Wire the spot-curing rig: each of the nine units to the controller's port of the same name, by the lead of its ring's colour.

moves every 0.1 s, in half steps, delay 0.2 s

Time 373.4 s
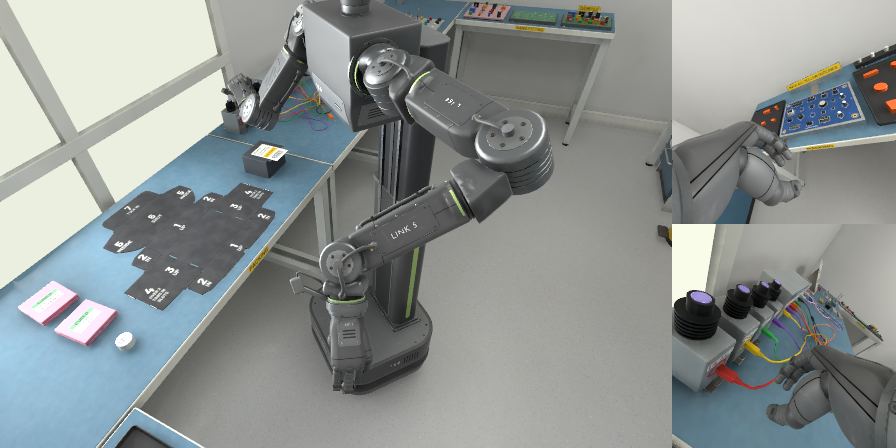C543 R415693629492600504545500589025t512520605i520558606m505558605r491534555l482533550e440643538 L496658333491600499489500599026t513480604i520441606m505441605r492466556l482467550e562578373

R501500502
hold
hold
B493501499
B482502498
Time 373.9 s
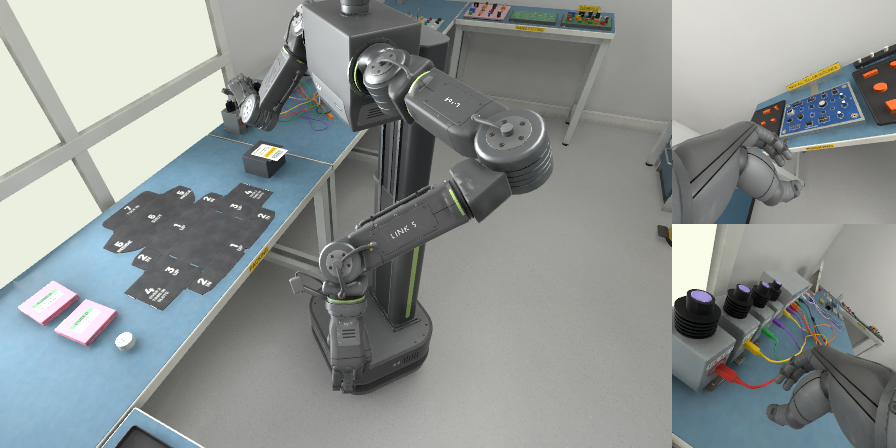C543 R415693629492600504545500589025t512520605i520558606m505558605r491534556l482533550e440643537 L496658333491600499489500599026t513480604i520441606m505441605r492466556l482467550e562578373

B468504497
B456505496
B446507495
B439508494
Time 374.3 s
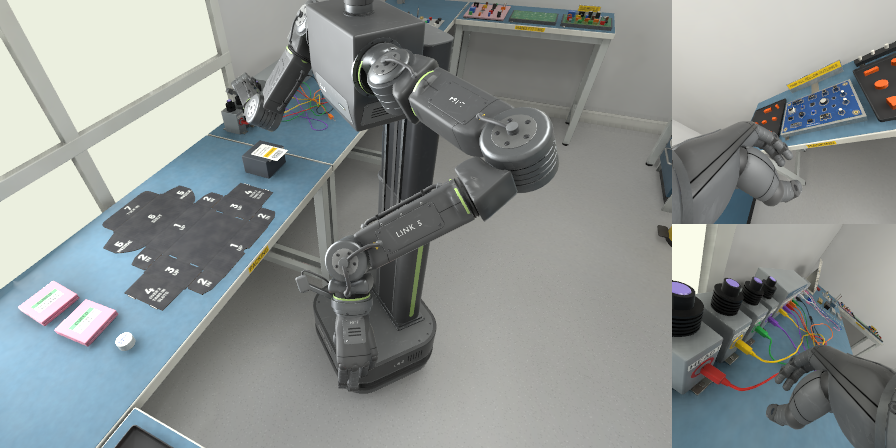C543 R421693631492600504545500589025t512520605i520558606m505558605r491534556l482533550e446643540 L500659335492600499490500599026t513480604i520441606m505441605r492466556l482467550e568578375

B435509494
B434508494
B436508494
B441508494
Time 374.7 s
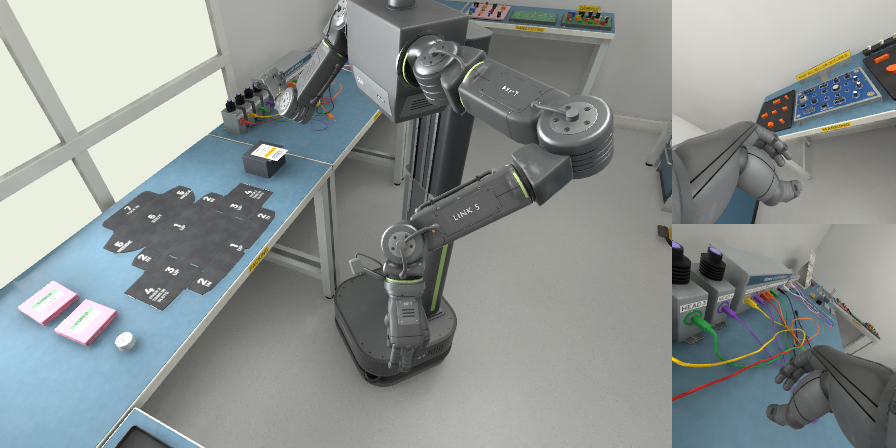C543 R449693640492600504547500589025t512520605i520558606m505558605r491534556l482533550e471643548 L522658342491600499491500600026t513480604i520441606m505441605r492466556l482467550e590578381

R498502501 B448507495
B458505496
B469504497
B482502498
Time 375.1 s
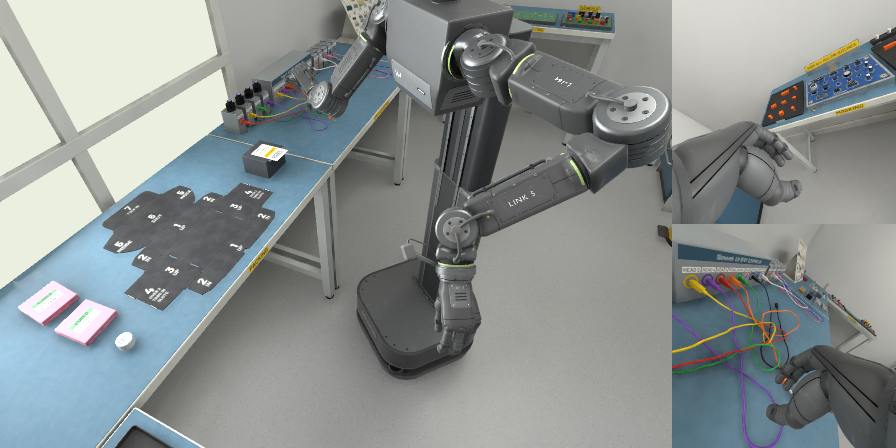C543 R475693648492600504548500588025t512521605i520558606m505558605r491534556l482533550e495643555 L544658349491600499493500600026t513480604i520441606m505441605r492466556l482467550e611578386

B493499499
B498493499
B497485499
B493475498
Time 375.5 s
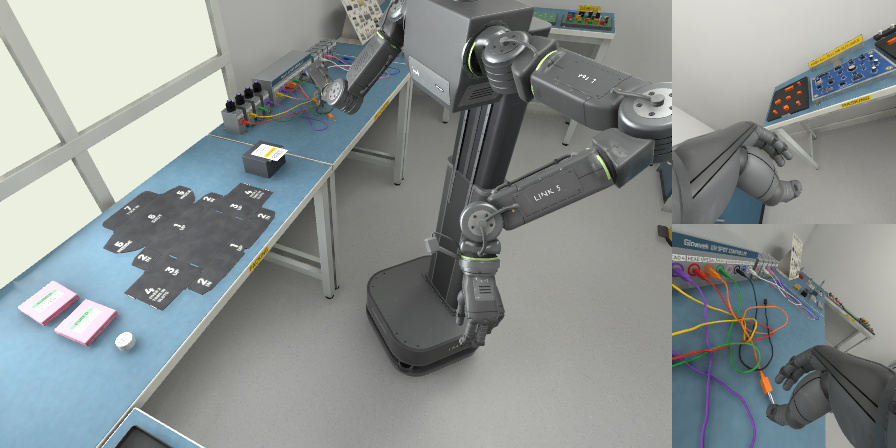C543 R485693651491600504548500587025t512521605i520558606m505558605r491534556l482533550e504643558 L552658351491600499493500600026t513480604i520441606m505441605r492466556l482467550e619579388

B490466496
B487458495
B485451494
B483445494
